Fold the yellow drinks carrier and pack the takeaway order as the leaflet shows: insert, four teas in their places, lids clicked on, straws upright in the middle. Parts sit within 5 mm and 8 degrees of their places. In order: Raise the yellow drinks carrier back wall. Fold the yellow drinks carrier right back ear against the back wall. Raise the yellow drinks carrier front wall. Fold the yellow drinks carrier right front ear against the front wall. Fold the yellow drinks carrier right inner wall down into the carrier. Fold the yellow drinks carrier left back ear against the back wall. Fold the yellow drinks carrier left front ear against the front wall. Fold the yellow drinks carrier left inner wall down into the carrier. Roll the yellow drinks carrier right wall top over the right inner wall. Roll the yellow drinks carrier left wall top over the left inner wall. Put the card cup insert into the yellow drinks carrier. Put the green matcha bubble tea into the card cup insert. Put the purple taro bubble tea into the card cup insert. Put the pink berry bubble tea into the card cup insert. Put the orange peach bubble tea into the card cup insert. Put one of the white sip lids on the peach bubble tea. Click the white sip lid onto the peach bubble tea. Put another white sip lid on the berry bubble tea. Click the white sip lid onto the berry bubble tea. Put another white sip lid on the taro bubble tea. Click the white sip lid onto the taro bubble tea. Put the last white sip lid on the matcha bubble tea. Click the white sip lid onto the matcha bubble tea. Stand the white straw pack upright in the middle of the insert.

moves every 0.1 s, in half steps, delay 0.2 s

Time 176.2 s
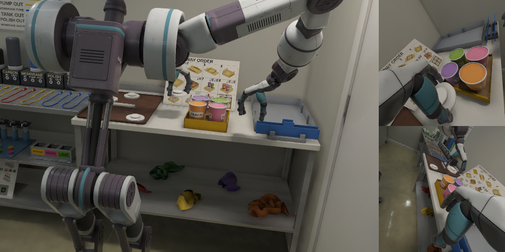C521 R576626639500600499426501568082t521507653i530609655m506609655e596494544 L497623702501600501421501439087t521500653i530393655m505391655e359573681

L533488474
L513494491
hold
hold
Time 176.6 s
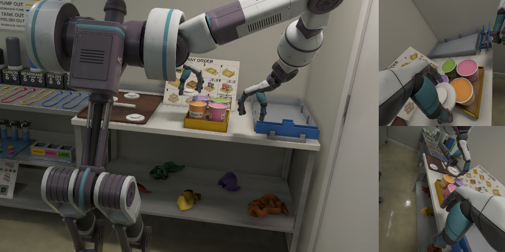C521 R577626639500600499426501568082t521507653i530609655m506609655e596494544 L509619692501600502421502439087t521500653i530393655m505391655e371572683

hold
hold
L523508482
L547516463
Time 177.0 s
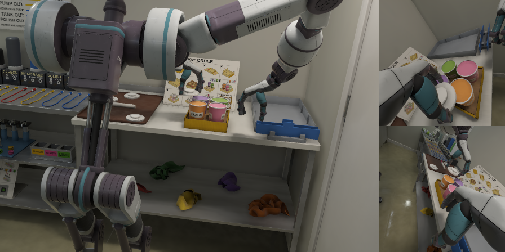C521 R576626639500600499426501568082t521507653i530609655m506609655e596495544 L509619692501600502421502439087t521500653i530393655m505391655e371573683

L559522455
L552522462e555512499
L534526476
L514530490
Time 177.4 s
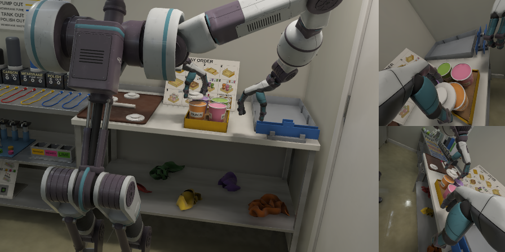C521 R576626639500600499426501568082t521507653i530609655m506609655e596494544 L516621686501600501421502439087t521500653i530393655m505391655e379575683

L501530498
L498526499t501494501
L500514500t500498500i500501500m500501500
Lt500501500i500499500m500499500
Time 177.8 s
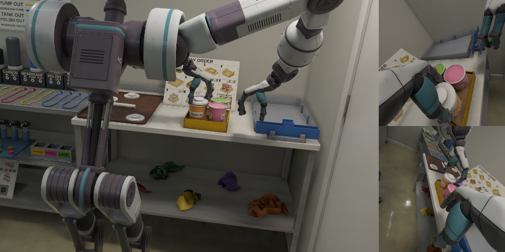C521 R576626639500600499426501568082t521507653i530609655m506609655e596495544 L521627683501600501421502439087t521500653i530393655m505391655e384578682

hold
Lt500502500i500498500m500498500
Li500498500m500498500
hold
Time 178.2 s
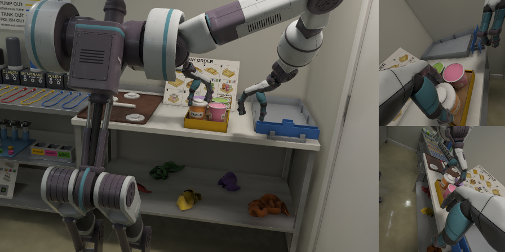C521 R576626638500600499426501568082t521507653i530609655m506609655e596495544 L521629683501600502421502439088t521501653i530393655m505391655e383580682

hold
hold
L497472498t500503500i500495500m500495500
L492448495498500503500i500492500m500494500e499464509
L475446484492500509500t500501500e495456511
